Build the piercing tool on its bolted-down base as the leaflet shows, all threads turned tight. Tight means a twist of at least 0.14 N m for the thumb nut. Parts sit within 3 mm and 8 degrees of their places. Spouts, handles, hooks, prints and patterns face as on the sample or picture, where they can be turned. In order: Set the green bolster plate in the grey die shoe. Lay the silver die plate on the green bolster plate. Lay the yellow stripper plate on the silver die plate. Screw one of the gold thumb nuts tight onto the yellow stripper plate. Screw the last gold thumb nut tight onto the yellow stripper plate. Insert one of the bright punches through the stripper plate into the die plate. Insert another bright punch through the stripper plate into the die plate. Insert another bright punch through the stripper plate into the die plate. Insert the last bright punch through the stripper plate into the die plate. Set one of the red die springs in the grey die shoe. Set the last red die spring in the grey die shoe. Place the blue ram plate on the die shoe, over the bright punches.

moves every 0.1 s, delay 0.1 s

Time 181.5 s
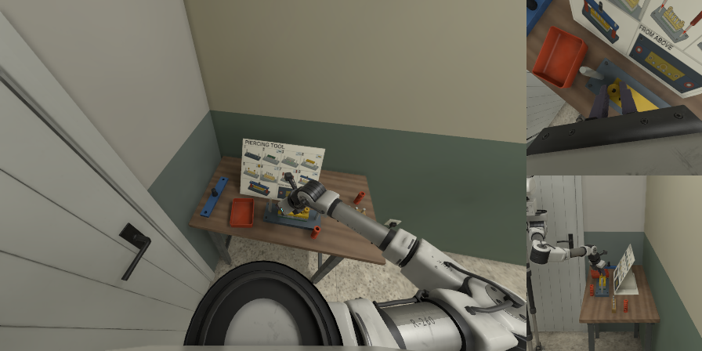C549 R519658348472588538580499560020e589590254 E500549

hold
hold
R500500500500500500512
R500501500
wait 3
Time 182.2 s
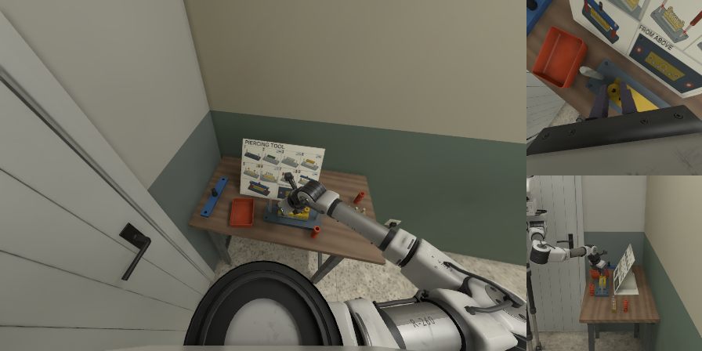C549 R519658348472588538580499560032e589590255 E500549

hold
hold
R500499500498499498500
R500499499494497495500
R501500499489493491500
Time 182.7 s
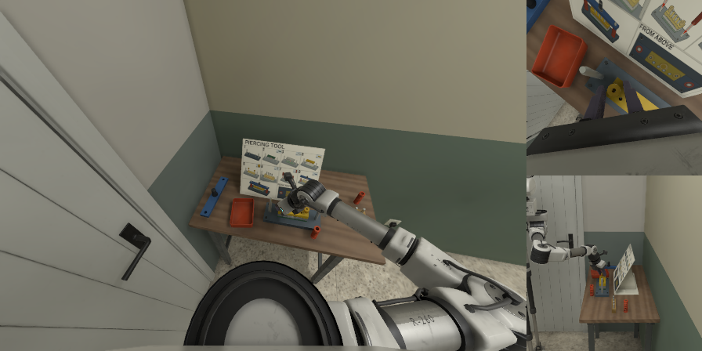C548 R519658348473589537579499561032e589590255 E500549

R501501499486488487500
R501500499485478484500
R501500498486468483500
R501499498490457484500
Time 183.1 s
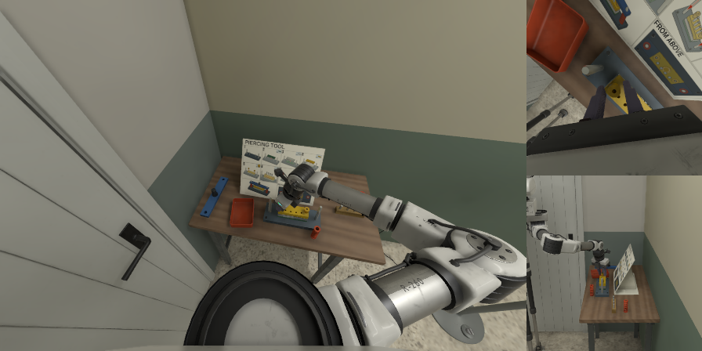C549 R519658348487599511558498581032e585577276 E500549

R501500499494448486500
R501500499498442490500
R501500500500439493500e492491515
R500500499500437496500
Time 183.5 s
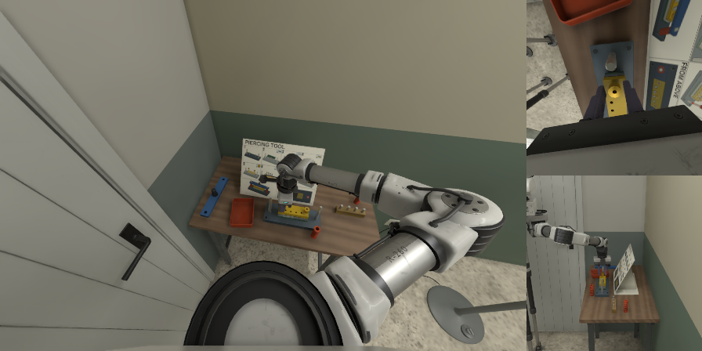C549 R519658347498600501496499600032e581571286 E500549

R500500500500437498500
R500500500500437500500
R500500501500437500500e499497501
R500500500500437500500
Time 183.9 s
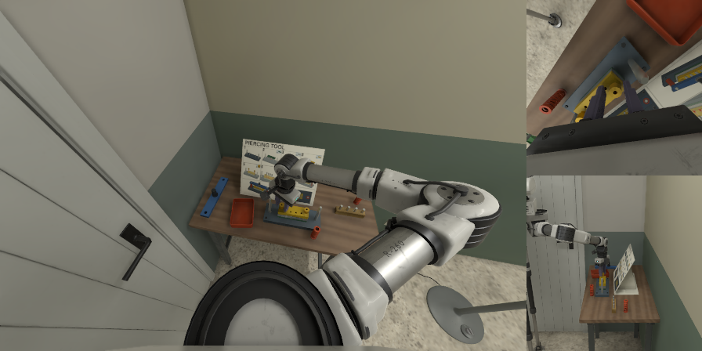C549 R519658347501600501421500561032e580568288 E500549

R500500500500437500500
R500500500500438500500
R500500500500440500500
R500500500500449500500
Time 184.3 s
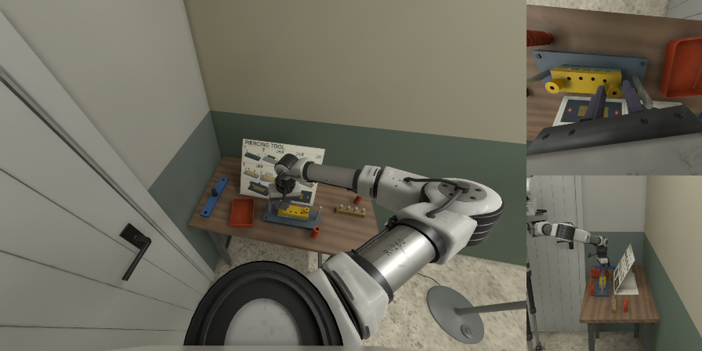C548 R519658348500600501402501480032e580566289 E500549

R500500500500461500500e499500501
R500500500500476500500
hold
hold
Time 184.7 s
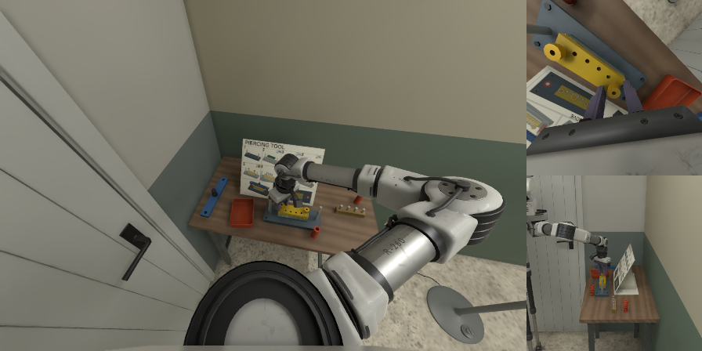C549 R519658348500600501423501437032e579566289 E500549

R500500500500500500483
hold
R500499501500502500500
R500499501500511500500
R500500501500523500500
R500500501500538500500
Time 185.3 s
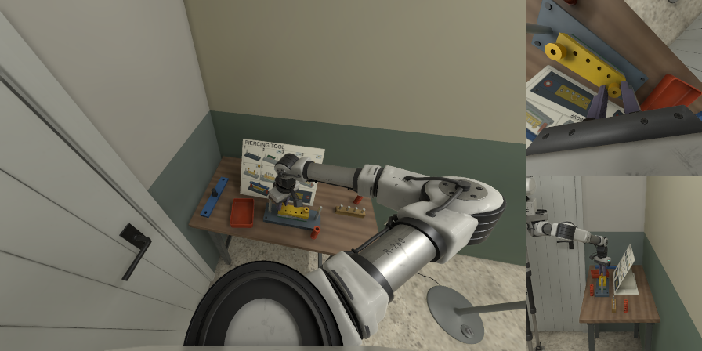C549 R519658348500600501420501441021e579566289 E500549

R500501501500549500500
R500501501500555500493
R500501501500557500504e502507498
R500501501500557500500
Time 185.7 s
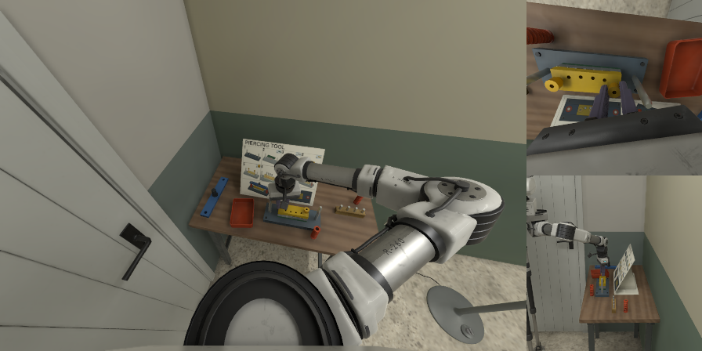C548 R519658348500600501400500498020e579566289 E500549

R500501501500557500500
R500501501500557500500
R501501501500557500500
R501500501500557500500
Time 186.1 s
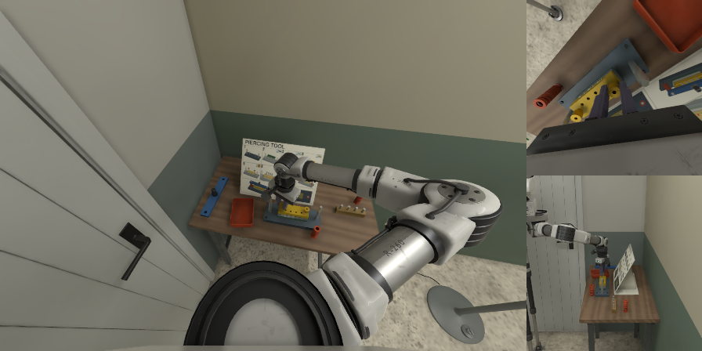C548 R519657348501600501428500569020e580568289 E500549

R501500501500557500500e502507498
R501500501500557500500
R501500500501557500500
R501500500501557500500
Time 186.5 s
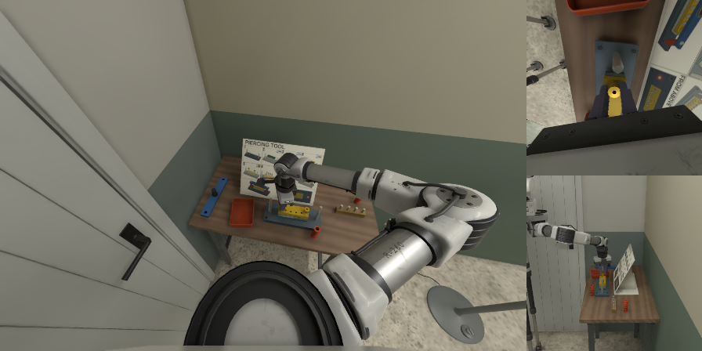C548 R519658348501600501508499600020e580571288 E500549

R501500500500557500500
R501500500500557500500
R501500500500557500500e502509497
R501500500500556500500
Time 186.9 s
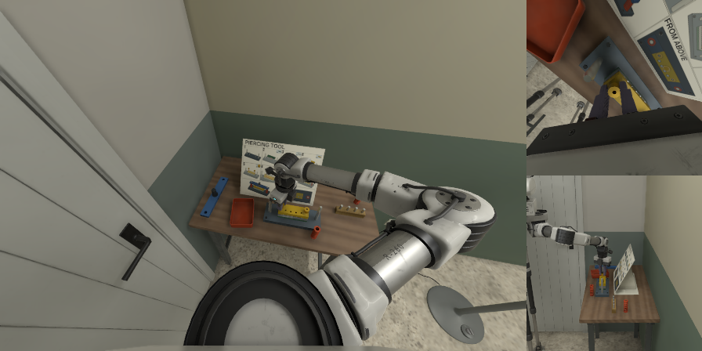C549 R519658348501600501570499572020e581572288 E500549

R500500500501556500500
R500500500501557500500
R500500500500557500500
R500500500500557500500
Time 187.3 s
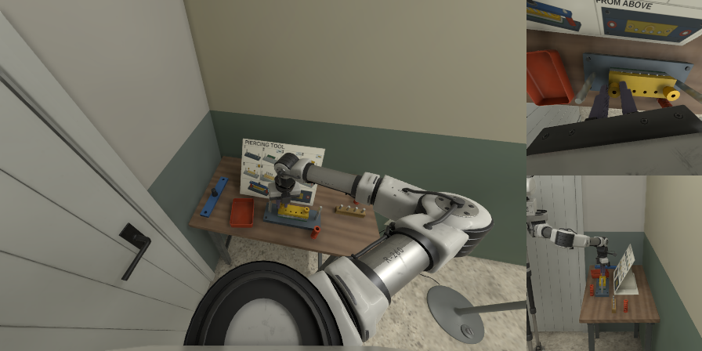C549 R519658348500600501600500492020e581575287 E500549

R500500500500557500500
R500500500500557500500
R500500500500557500500e502513496
R500500500500556500500
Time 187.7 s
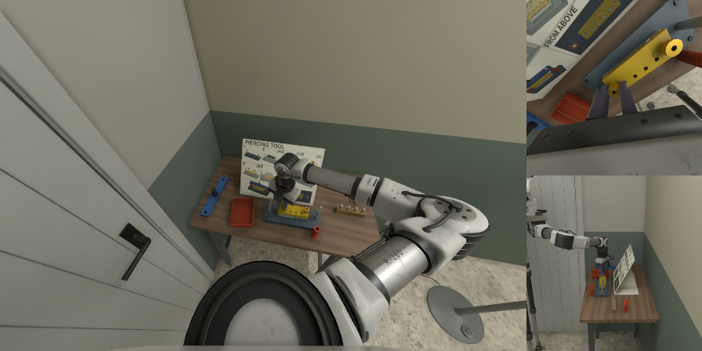C549 R519658348501600501565500424020e582578286 E500549

R500500500500556500500
R500500500501557500500
R499500501501555500500
R499500501500546500500
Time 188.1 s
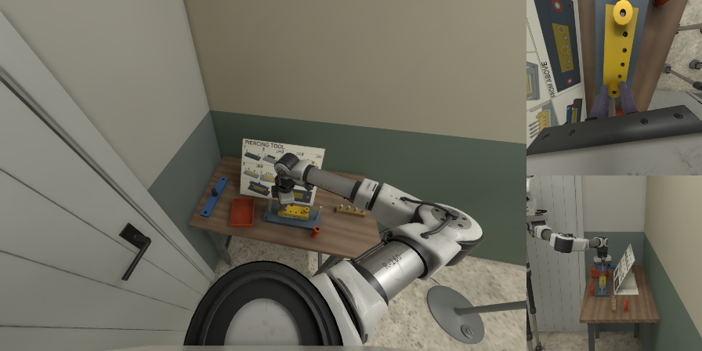C549 R519658348501600501502501400020e582582285 E500549

R499500501500534500500
R500500501501519500500
hold
hold
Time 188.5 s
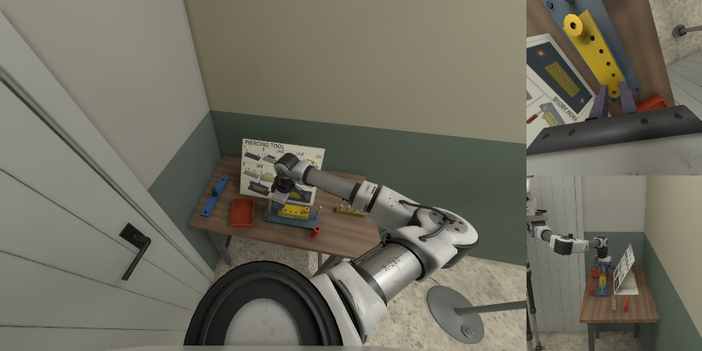C548 R519658348501600501454501411020e582584285 E500549

hold
R499500501500500500510
R499500501500500500507
hold
hold
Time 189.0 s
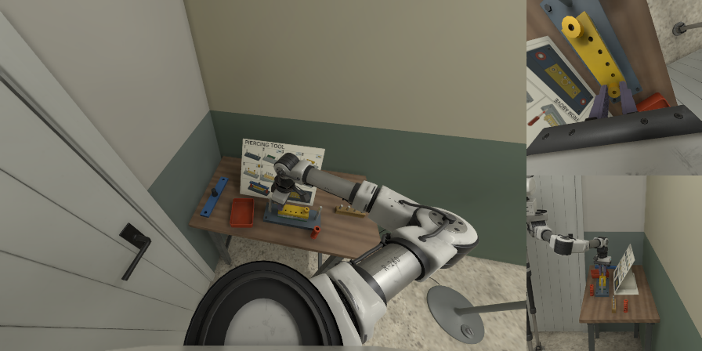C548 R519658348501600500452501412021e582584285 E500549

hold
hold
R501500500500493500500
R500500500500482500500
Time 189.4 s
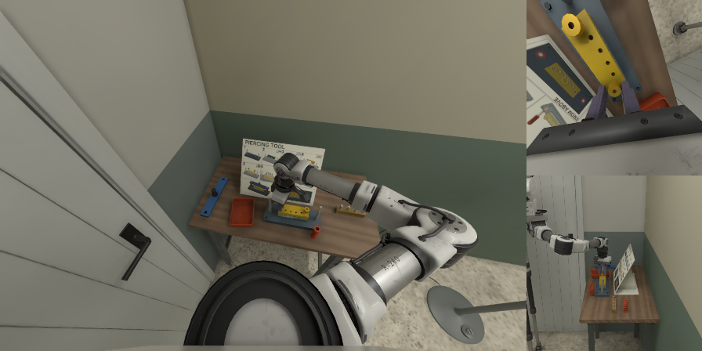C549 R519658348501600501453501412027e582584285 E500549

R500500500500467500500
R500500499500452500500
R500500499500443500500
R500500500500440500500
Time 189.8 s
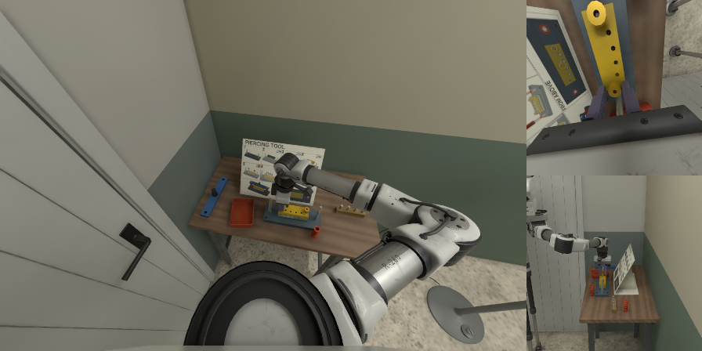C549 R519658348501600501492501400027e582582285 E500549

R500500500500439500500e499494502
R500500500500439500500
R500500500500439500500
R500500500500439500500
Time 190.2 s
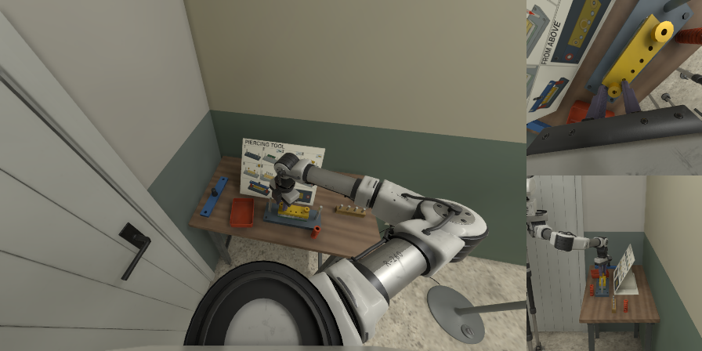C549 R519657348501600501576500435027e581577286 E500549

R500500500500439500500
R500500500500439500500
R501500500500438500500
R500500500500438500500
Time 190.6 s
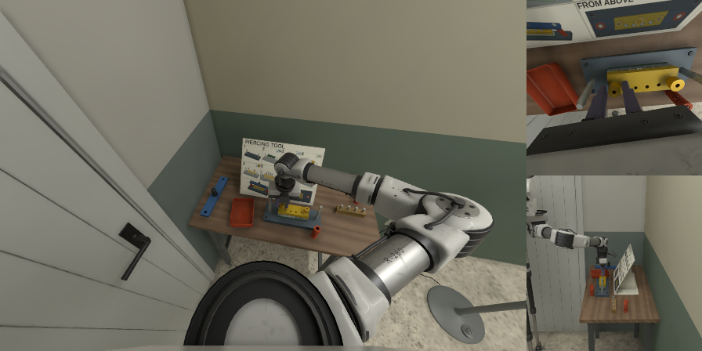C549 R519657348500600501599499514027e581573287 E500549

R500500500500439500500
R500500500500439500500
R500500500500439500500
R500500500500439500500
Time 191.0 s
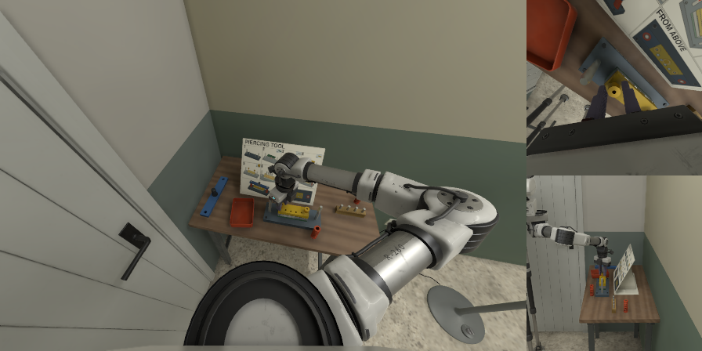C549 R519657348500600501564499577027e581571287 E500549

R500500500500439500500
R500500500500439500500e500498500
R500500500500439500500
R500500500500439500500
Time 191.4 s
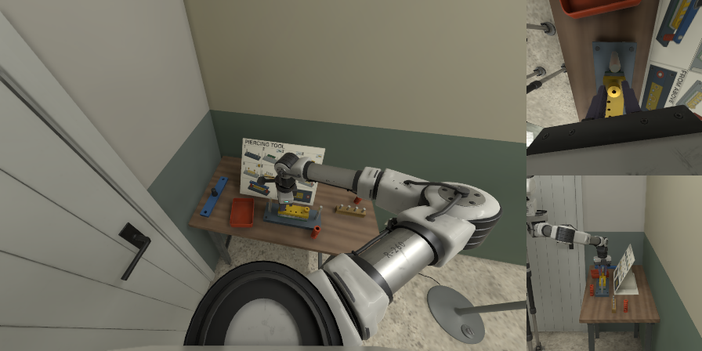C549 R519657348500600501474499597027e580569288 E500549

R500500500500439500500
R500500500500439500500
R500500500500439499500
R500500500500439499500
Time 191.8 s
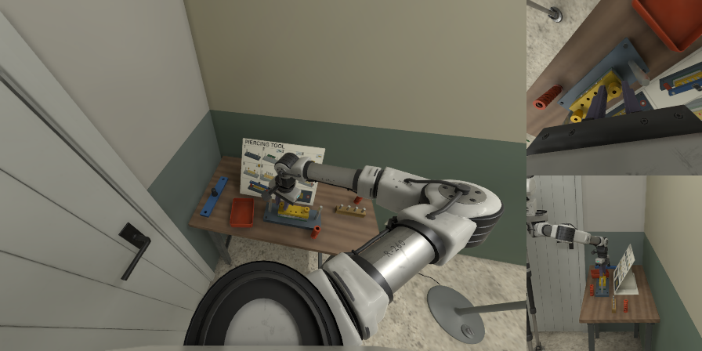C549 R519657348500600501411500545027e580567289 E500549

R500500500500438500500
R500500500500439500500
R501500500500445500500
R500500500500456500500
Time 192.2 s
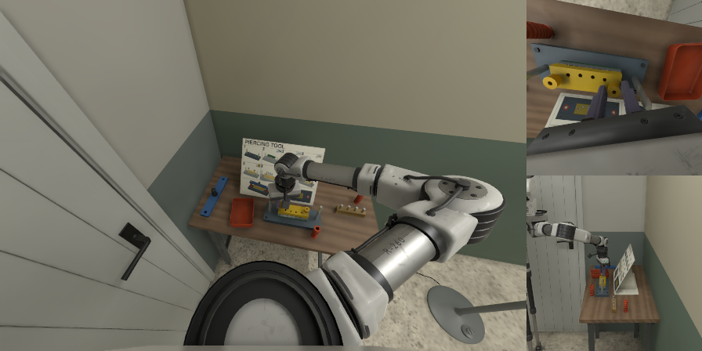C549 R519657348500600501404501473027e579565289 E500549

R500500500500472500500
R500500500500487500500
hold
hold
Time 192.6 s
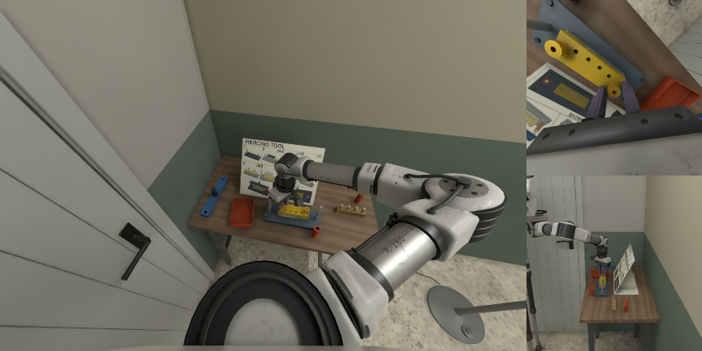C549 R519657348500600501425501434027e579564289 E500549

R500500500500500500488
hold
hold
hold
hold
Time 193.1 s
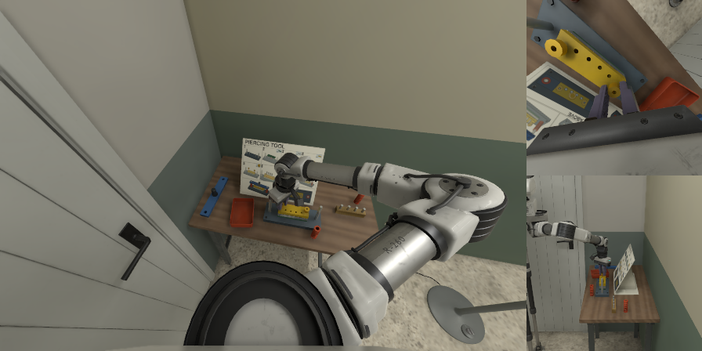C549 R519657348500600501425501434021e579564289 E500549

hold
R500500500500502500493
R500500500500511500504
R500500500500523500500e501504500
R500500500500538500500
R500500500500550500500
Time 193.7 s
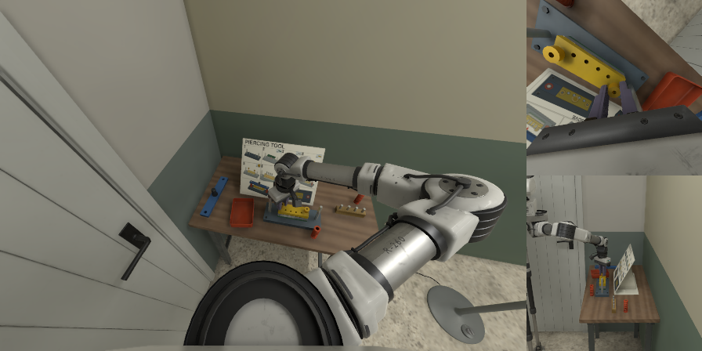C549 R519658348500600501413501451021e579566289 E500549

R500500500500556500500
R500500500500557500500
R500500500500557500500
R500500500500557500500
